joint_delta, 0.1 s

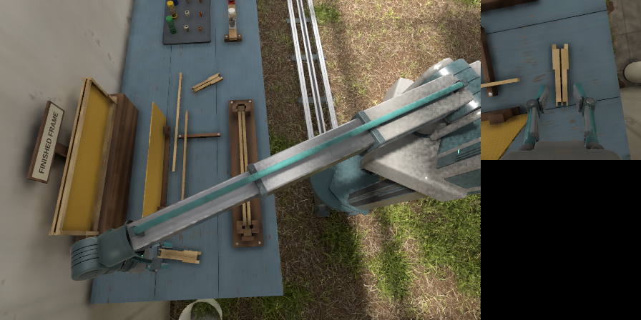R joints -51 91 286 279 13 -112 33, 604 763 54, -40 -15 -91, -35 94 0, 46. Torso joints 615. Base. Camera 408 602 792, 16 -28 -95, -90 -45 -2

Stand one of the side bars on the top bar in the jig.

R500496499499500505499500 B500500500
